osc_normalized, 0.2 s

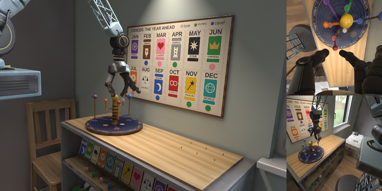R 677 16 1115, 0 0 -100, 95 -32 0, 31, tips 0 -28 176, 30 124 157, 0 26 178, -30 119 162. Camera -181 -782 1301, 80 58 -16, 59 -80 5

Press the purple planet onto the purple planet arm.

[0.014, -0.013, -0.131, -0.014, 0.001, 0.001, 0.60, 0.000, 0.000, 0.000, 0.000, 0.000, 0.000, 0.000, 0.000, 0.000, 0.000, 0.000, 0.000]
